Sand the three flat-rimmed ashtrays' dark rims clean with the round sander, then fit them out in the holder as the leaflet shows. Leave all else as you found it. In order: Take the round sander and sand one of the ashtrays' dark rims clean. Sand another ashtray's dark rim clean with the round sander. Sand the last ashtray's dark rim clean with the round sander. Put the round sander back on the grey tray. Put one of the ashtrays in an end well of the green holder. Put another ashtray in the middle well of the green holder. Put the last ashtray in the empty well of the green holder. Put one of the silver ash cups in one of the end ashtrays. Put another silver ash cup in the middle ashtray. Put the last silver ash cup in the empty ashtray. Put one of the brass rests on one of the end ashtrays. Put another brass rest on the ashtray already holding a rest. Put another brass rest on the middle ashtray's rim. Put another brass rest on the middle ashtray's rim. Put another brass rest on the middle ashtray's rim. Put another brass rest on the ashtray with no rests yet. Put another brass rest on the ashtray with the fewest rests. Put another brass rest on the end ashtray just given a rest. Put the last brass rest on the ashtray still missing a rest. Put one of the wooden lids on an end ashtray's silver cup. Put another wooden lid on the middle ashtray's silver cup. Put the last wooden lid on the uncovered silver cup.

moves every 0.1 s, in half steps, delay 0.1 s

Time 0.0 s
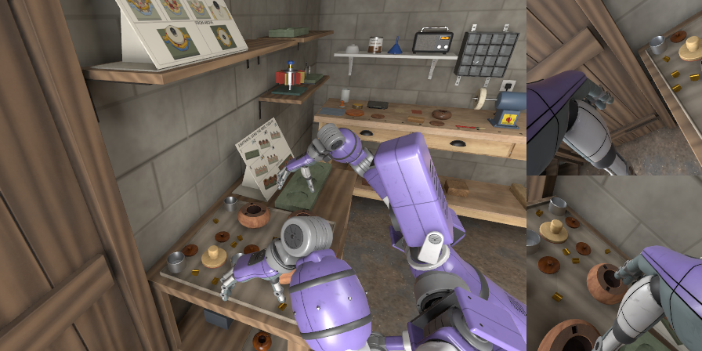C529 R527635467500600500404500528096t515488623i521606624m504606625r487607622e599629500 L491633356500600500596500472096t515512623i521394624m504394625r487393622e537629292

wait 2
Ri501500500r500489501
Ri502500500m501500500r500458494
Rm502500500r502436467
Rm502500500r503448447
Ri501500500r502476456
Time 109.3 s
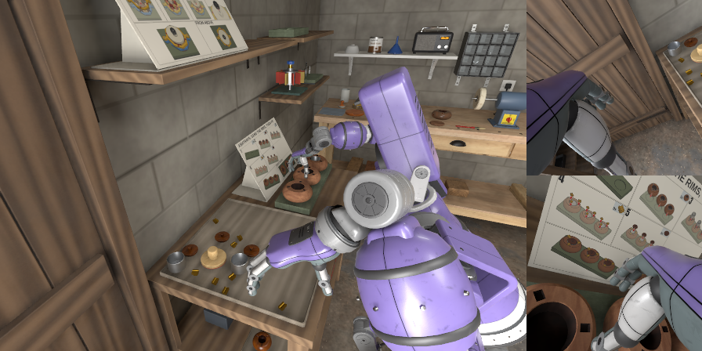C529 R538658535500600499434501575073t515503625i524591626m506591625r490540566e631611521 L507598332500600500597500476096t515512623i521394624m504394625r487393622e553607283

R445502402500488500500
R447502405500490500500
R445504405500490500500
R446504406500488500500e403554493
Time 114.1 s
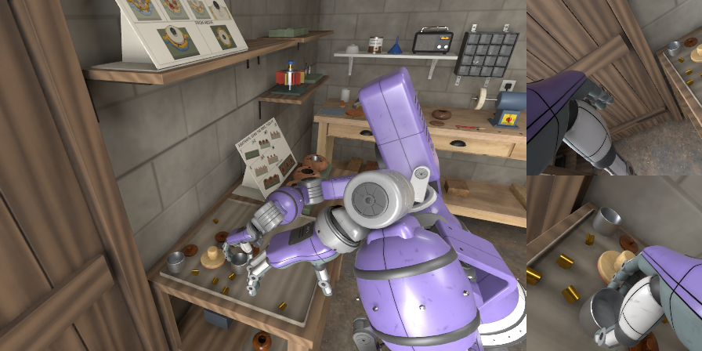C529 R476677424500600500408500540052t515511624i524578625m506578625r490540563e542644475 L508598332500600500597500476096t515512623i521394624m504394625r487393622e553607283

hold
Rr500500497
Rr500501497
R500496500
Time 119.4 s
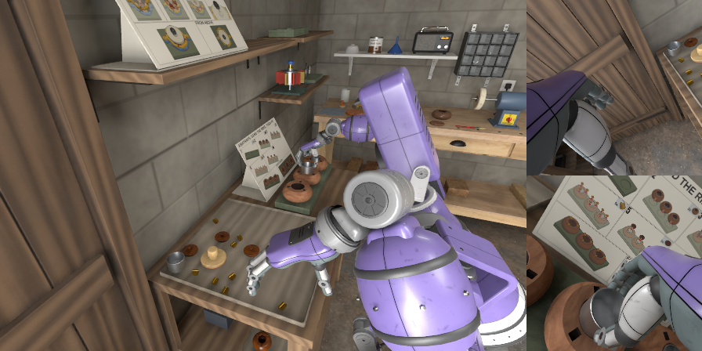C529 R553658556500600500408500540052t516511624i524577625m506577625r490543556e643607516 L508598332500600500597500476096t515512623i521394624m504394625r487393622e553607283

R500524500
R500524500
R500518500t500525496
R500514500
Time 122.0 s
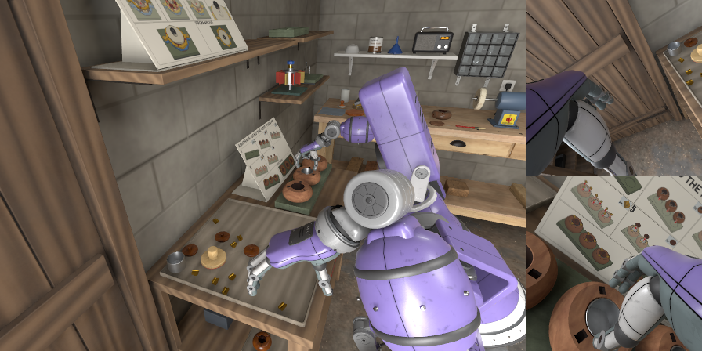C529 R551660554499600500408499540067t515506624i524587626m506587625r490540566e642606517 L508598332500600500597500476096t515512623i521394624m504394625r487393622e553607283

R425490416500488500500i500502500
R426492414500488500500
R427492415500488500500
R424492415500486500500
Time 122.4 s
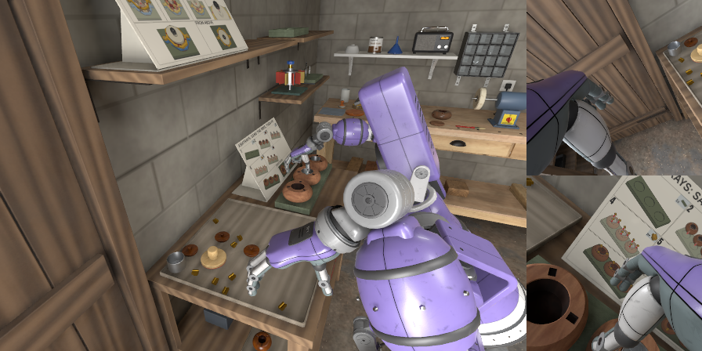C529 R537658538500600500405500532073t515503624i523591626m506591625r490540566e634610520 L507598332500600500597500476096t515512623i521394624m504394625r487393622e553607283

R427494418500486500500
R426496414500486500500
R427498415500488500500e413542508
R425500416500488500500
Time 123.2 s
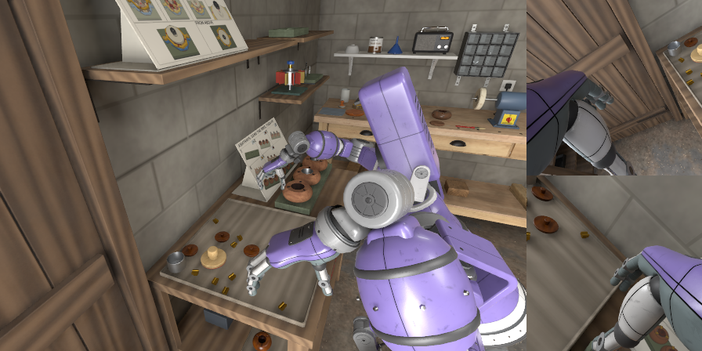C529 R506656503500600500401500514073t515503624i523591626m506591625r490540566e598628523 L507598332500600500597500476096t515512623i521394624m504394625r487393622e553607283

R427508418501488501500e407514468
R427510415501488501500
R426508414500488500500
R428512417500488500500
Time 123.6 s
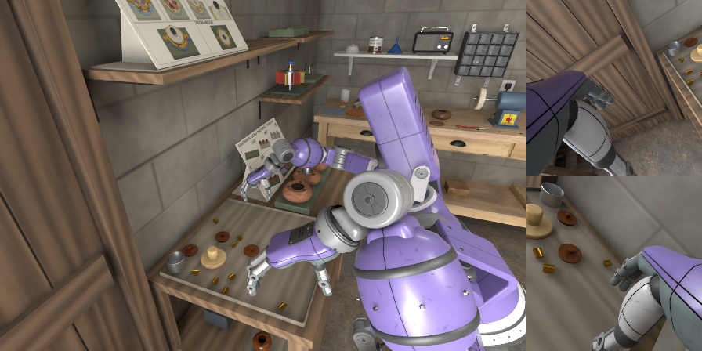C529 R492658487500600500400500505073t515503624i523591626m506591625r490540566e578632516 L508599332500600500597500476096t515512623i521394624m504394625r487393622e553607283

R429512421501488501500
R435512424500488503500
R447512437499490501500
R463508458500494500500
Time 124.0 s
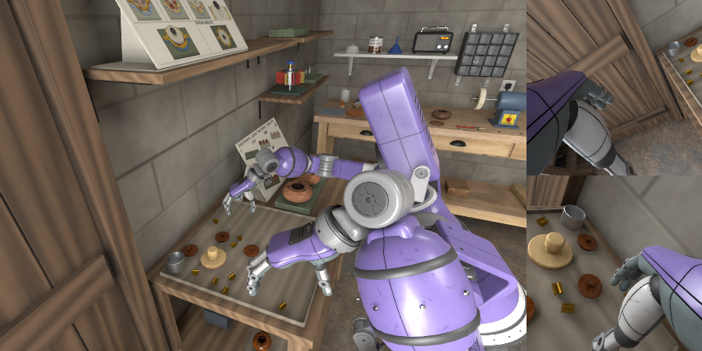C529 R475661467501600500400501495073t515503624i523591626m506591625r490540566e561634504 L508598332500600500597500476096t515512623i521394624m504394625r487393622e553607283

R480504478501496501500
hold
hold
hold
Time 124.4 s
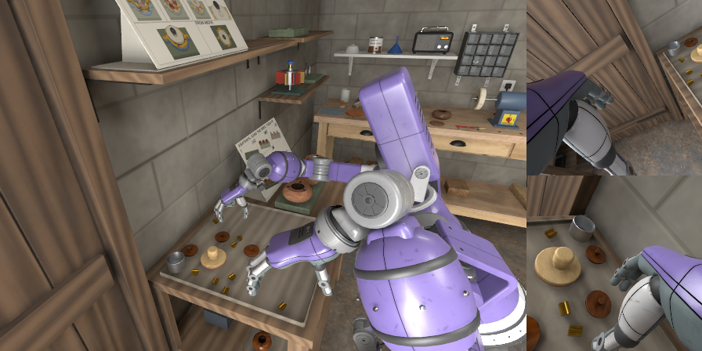C529 R470662461500600500400500492073t515503624i523591626m506591625r490540566e556635500 L507598332500600500597500476096t515512623i521394624m504394625r487393622e553607283

hold
B509503500
B524508500
B537513500
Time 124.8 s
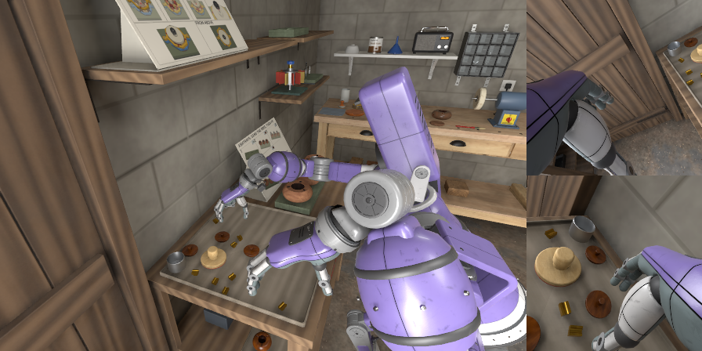C529 R470662461500600500400500492073t515503624i523591626m506591625r490540566e555635500 L508598332500600500597500476096t515512623i521394624m504394625r487393622e552607283

B542515500
B539513500
B526508500
hold
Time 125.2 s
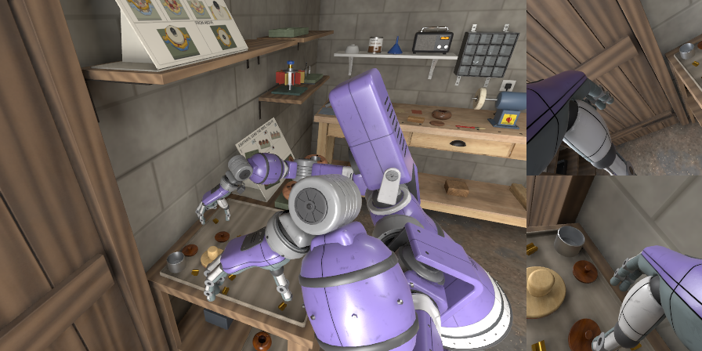C529 R453662460500600500400500492073t515503624i523591626m506591625r490540566e538635498 L491599330500600500597500476096t515512623i521394624m504394625r487393622e535607281

hold
hold
hold
hold
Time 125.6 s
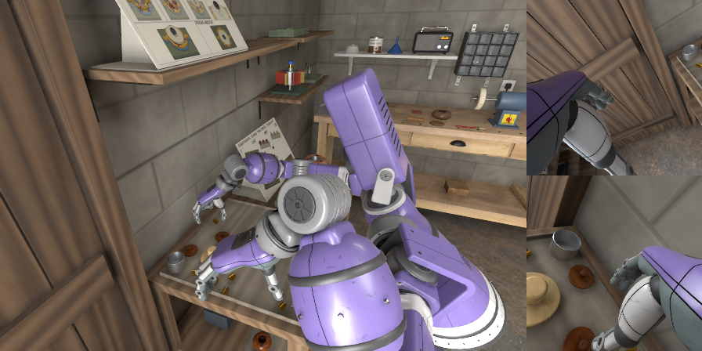C529 R449661460500600500400500492073t515503624i523591626m506591625r490540566e536635498 L487598330500600500597500476096t515512623i521394624m504394625r487393622e533607281

hold
hold
R501488499
R497480497
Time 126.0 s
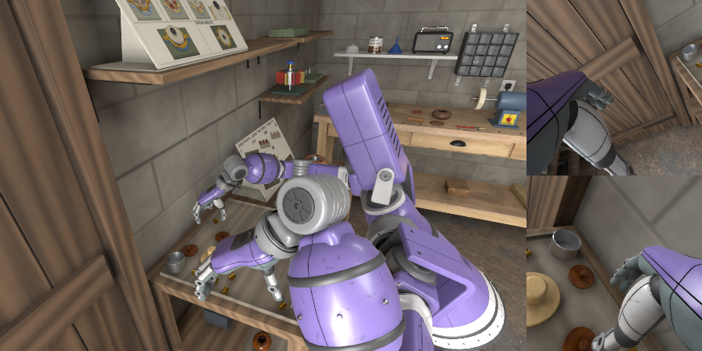C529 R449662460500600500400500492073t515503624i523591626m506591625r490540566e536635498 L487598330500600500597500476096t515512623i521394624m504394625r487393622e533607281

R492480491
R484488482500498500500
R463494455500492500500
R439500429500488500500
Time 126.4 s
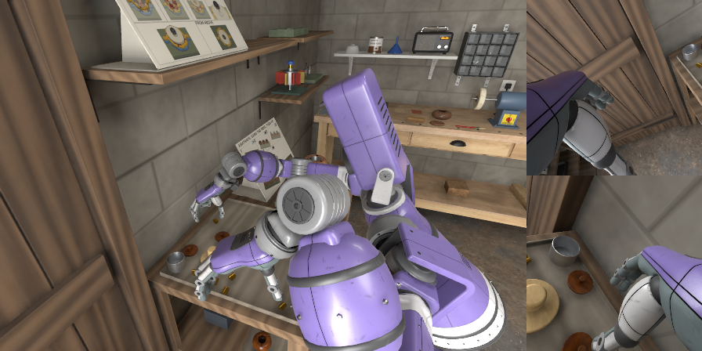C529 R448658458500600500400500491073t515503624i523591626m506591625r490540566e533633496 L487598330500600500597500476096t515512623i521394624m504394625r487393622e533607281

R424508412500488500500
R426516414501488501500
R428528417501488501500
R436532426500490503500
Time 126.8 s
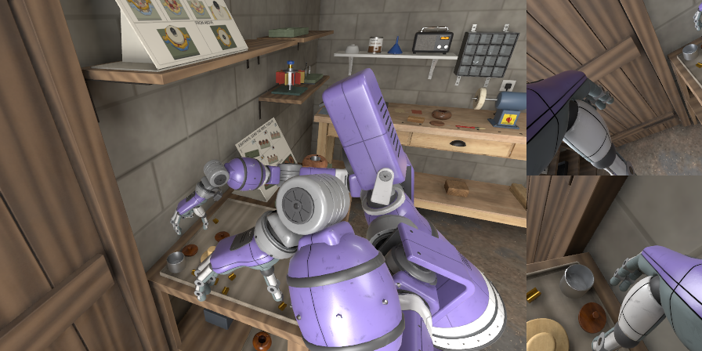C529 R434660441501600500402501482073t515503624i523591626m506591625r490540566e521631479 L487598330500600500597500476096t515512623i521394624m504394625r487393622e533607281

R448532439500492503500
R463524458500494503500
R480512480
R492504494
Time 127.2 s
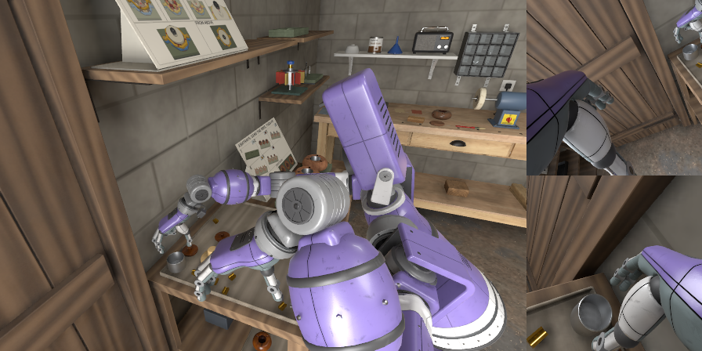C529 R424665429501600500403501477073t515503624i523591626m506591625r490540566e515629461 L487599330500600500597500476096t515512623i521394624m504394625r487393622e533607281

hold
hold
R500524500
R501544501
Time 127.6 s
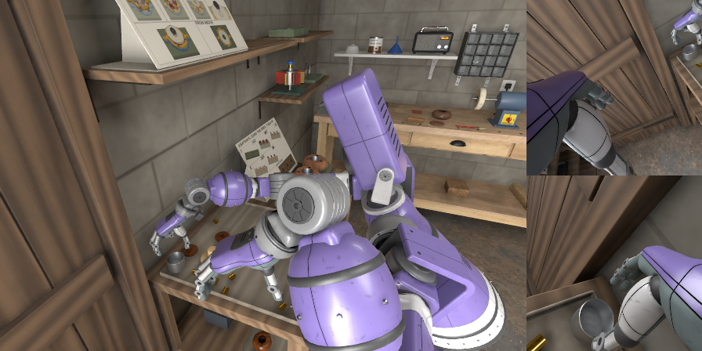C529 R422667428500600500403500476073t515503624i523591626m506591625r490540566e514629460 L487598330500600500597500476096t515512623i521394624m504394625r487393622e533607281

R500548503
R499534501t500502500i500498500m500497500
R500524500t500503500i500499500m500498500
R500518500t501510500i500496500m500495500r500500498
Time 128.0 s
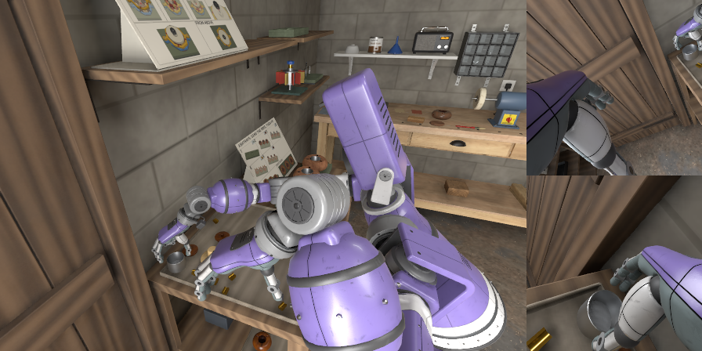C529 R422675428500600500403500476071t515504624i523590626m506590625r490540566e515633460 L487598330500600500597500476096t515512623i521394624m504394625r487393622e533607281

Rt500501500i500501500m500499500r501500500
R500502500t500508500i500496500m500495500r500500499
Rt500496500i500499500m500501500r500500501
Rt500503500i500496500m500495500
Rt500503500i500496500m500495500
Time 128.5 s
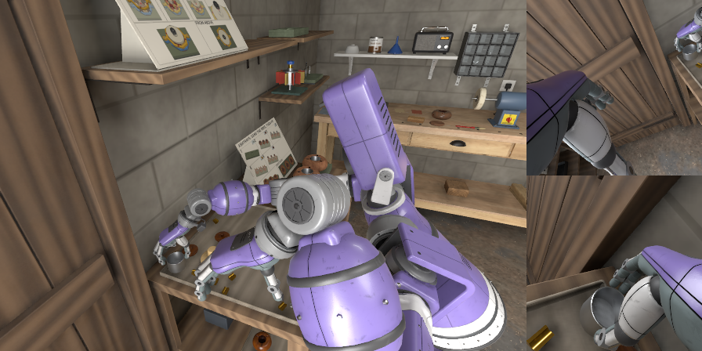C529 R422677428500600500403500476062t515509625i523587626m506586625r490540565e515635460 L487598330500600500597500476096t515512623i521394624m504394625r487393622e533607281

Rt500504500
Rt500504500i500496500m500495500
Rt500499500i500496500m501500500
Ri500496500
Ri500495500
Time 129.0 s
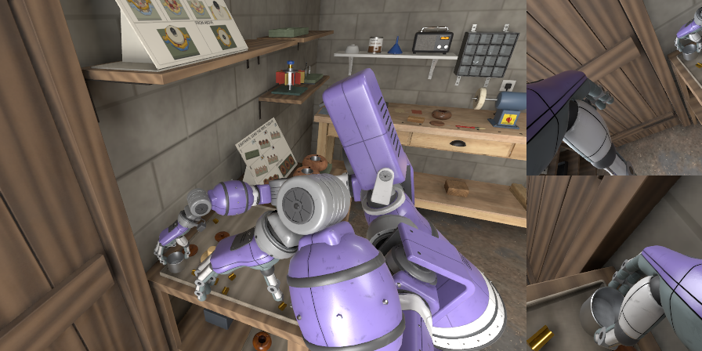C529 R422677428500600500403500476056t515511625i523581626m506581626r490540566e515635460 L487598330500600500597500476096t515512623i521394624m504394625r487393622e533607281

Rt500509499i500497499m500495499r500500499
Rt501518498i500494499m499491498r500500497
Rt502526496i499491499m499488498
Rt502523496i499490499m499489498r500500497
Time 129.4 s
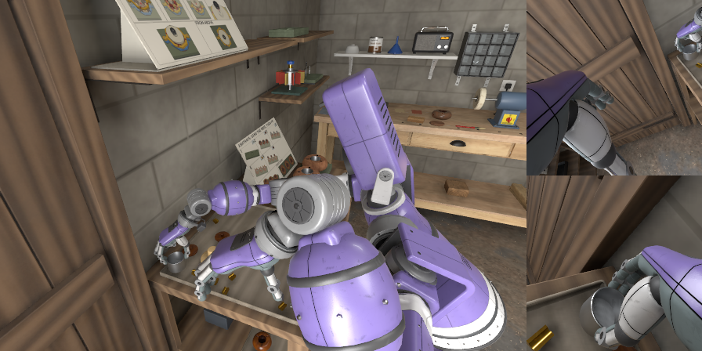C529 R422677428500600500403500476053t515513624i524580625m506580625r490540564e515635460 L487598330500600500597500476096t515512623i521394624m504394625r487393622e533607281

Rt501524496i499488499m500487498r500500497
Ri499487498m500487497
Rr500500497
Rr500501497
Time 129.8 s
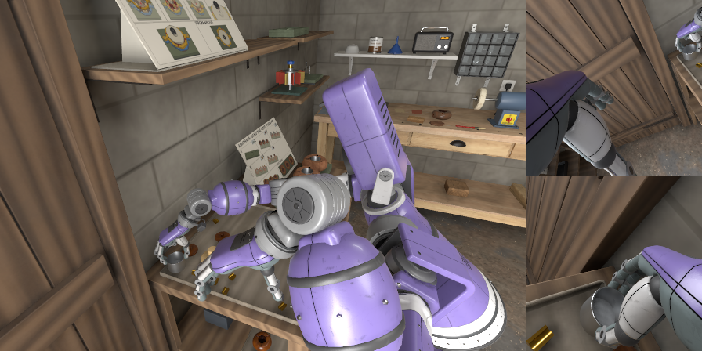C529 R422677428500600500403500476052t515513624i524580625m506580625r490540561e515635460 L487598330500600500597500476096t515512623i521394624m504394625r487393622e533607281

R500490500
R500472500e497480505
R505462503r500501498
R515468511
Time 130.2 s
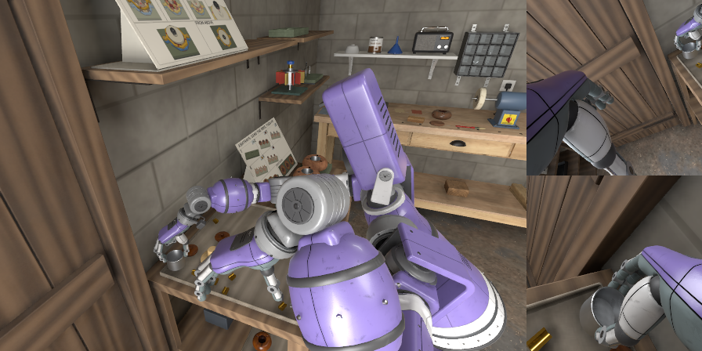C529 R422673428500600500403500476052t515513624i524579625m506580625r490541558e515633460 L487599330500600500597500476096t515512623i521394624m504394625r487393622e533607281

R532470527
R557462549r500501499
R576458564
R583458566
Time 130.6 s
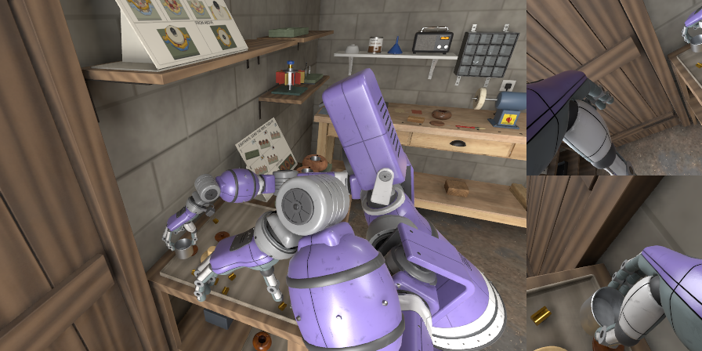C529 R430666435499600500403499476052t515513624i524579625m506580625r490543556e518633472 L487599330500600500597500476096t515512623i521394624m504394625r487393622e533607281

R585464569
R585476569500498497500e562500587
R587486570e569500583
R589490573e576502579
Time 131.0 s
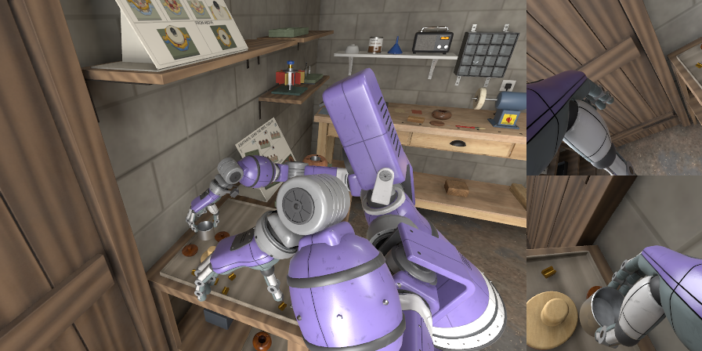C529 R448659449499600500403499476052t515513624i524579625m506580625r490543556e530635492 L487598330500600500597500476096t515512623i521394624m504394625r487393622e533607281

R589492573e582502574
R589490573
R588490572
R588492572
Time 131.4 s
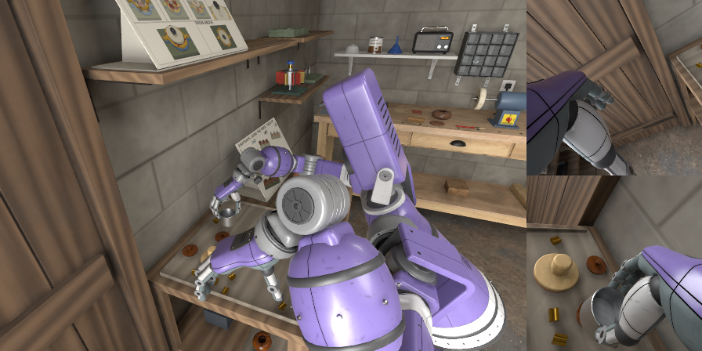C529 R465658463499600500403499476052t515513624i524579625m506580625r490543556e547635508 L487598330500600500597500476096t515512623i521394624m504394625r487393622e533607281

R589492573
R588490572
R589490573
R588490572
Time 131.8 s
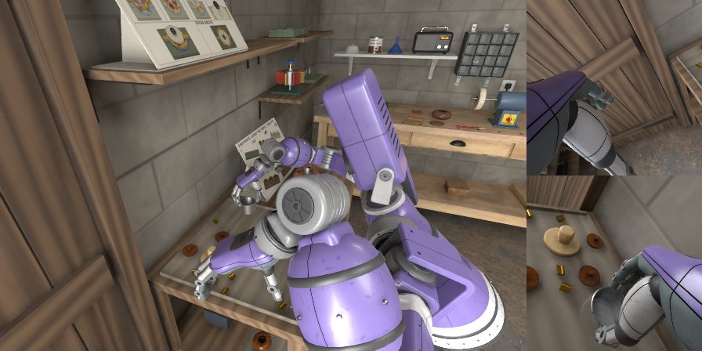C529 R485655480499600500403499476052t515513624i524579625m506580625r490543556e569632518 L487598330500600500597500476096t515512623i521394624m504394625r487393622e533607281

R586490573
R585490571
R589490573
R588490572
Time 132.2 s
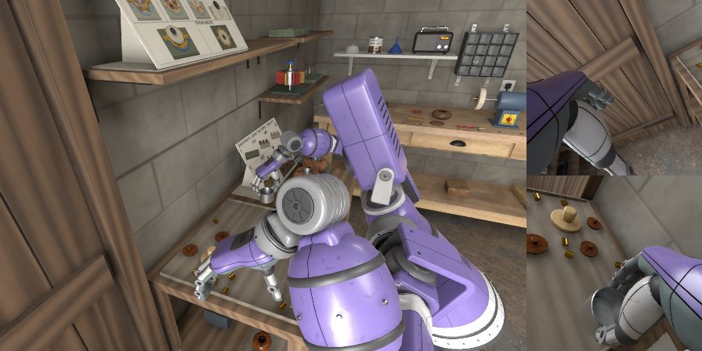C529 R504654495500600500403500475052t515513624i524579625m506580625r490543556e593622522 L487599330500600500597500476096t515512623i521394624m504394625r487393622e533607281

R588492572e609430472
R589494573e600442465
R588494572
R588496574
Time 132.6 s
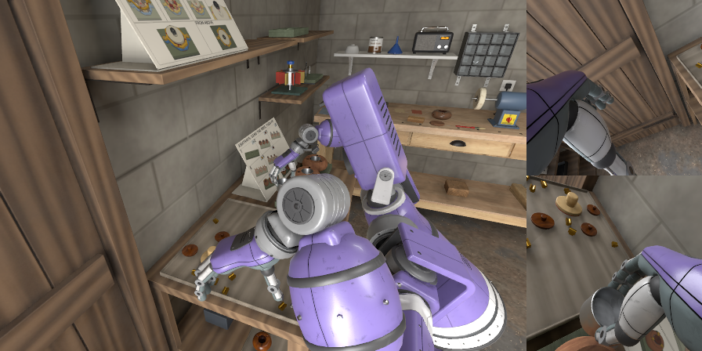C529 R520652508500600500403500475052t515513624i524579625m506580625r490543556e617608517 L487598330500600500597500476096t515512623i521394624m504394625r487393622e533607281

R573500561
R550502541
R527506521
R511508509
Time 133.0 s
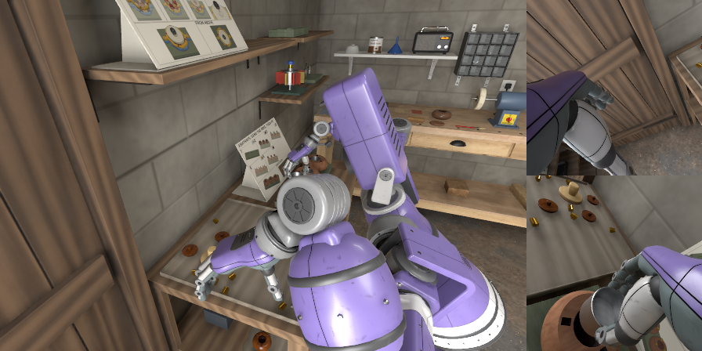C529 R536652521499600500403499476052t515513624i524579625m506580625r490543556e629603510 L487598330500600500597500476096t515512623i521394624m504394625r487393622e533607281

R504508504
hold
hold
hold
R500508497
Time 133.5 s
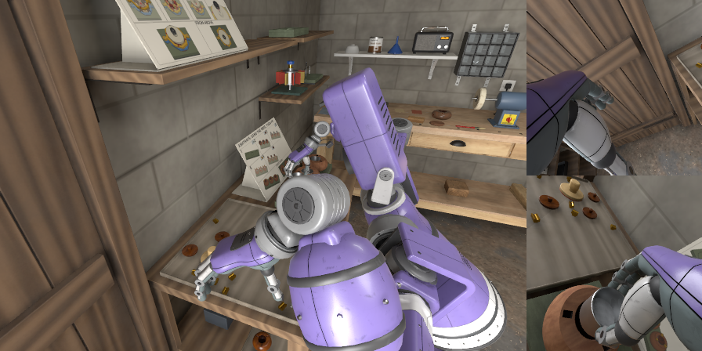C529 R537653522500600500403500475052t515513624i524579625m506580625r490543556e630602510 L487598330500600500597500476096t515512623i521394624m504394625r487393622e533607281

R500516497503500500500
R501518499
R501514499
R500510500
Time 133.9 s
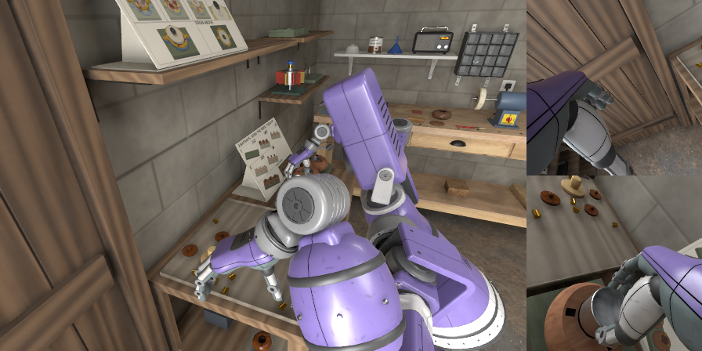C529 R537656521500600501403500475052t515513624i524579625m506580625r490543556e630602510 L487598330500600500597500476096t515512623i521394624m504394625r487393622e533607281

R500506500
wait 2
R500500500
hold
R500502500
R500512500
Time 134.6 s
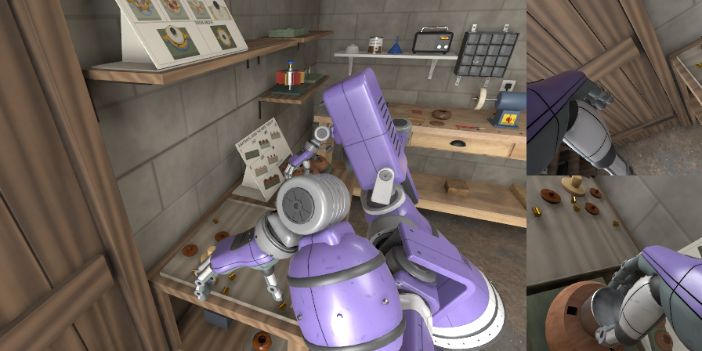C529 R537658521500600501403500475052t515513624i524579625m506580625r490543556e630602510 L487598330500600500597500476096t515512623i521394624m504394625r487393622e533607281

R500522500
R500524500
R500520500
R500514500
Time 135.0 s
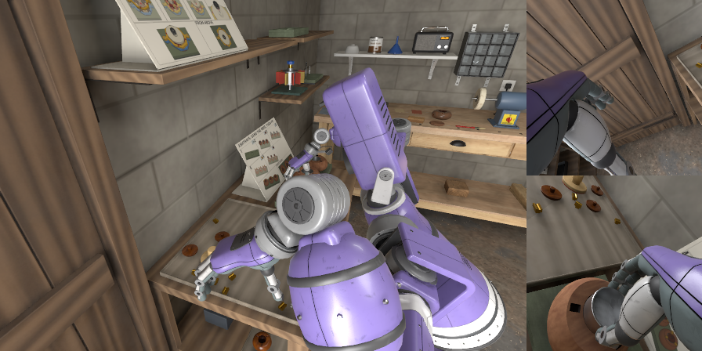C529 R537661521500600501403500476052t515513624i524579625m506580625r490543556e630603510 L487598330500600500597500476096t515512623i521394624m504394625r487393622e533607281

R500510500t502518497i498491499m500490498
Rt501506500i499497500m500497500
Rt500499500i500501500m500501500
Ri501501500m500502500
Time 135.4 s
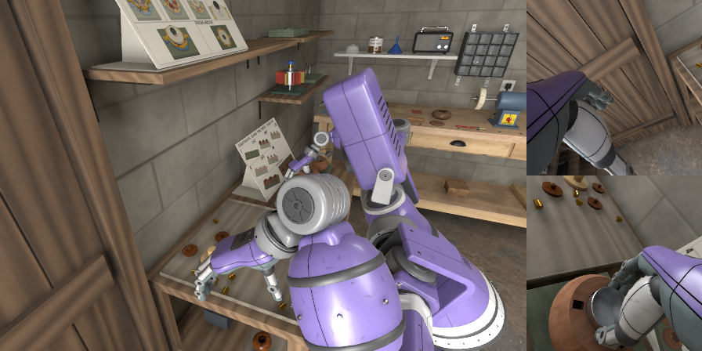C529 R537663521500600501403500475052t515513624i523579625m506580625r490543556e630603510 L487598330500600500597500476096t515512623i521394624m504394625r487393622e533607281

Rt499499500i501502500m500502500
Rt500498500i500502500m500502500
Rt500495500i500506500m500506500r500499502
Ri500505500m500505500r500499505
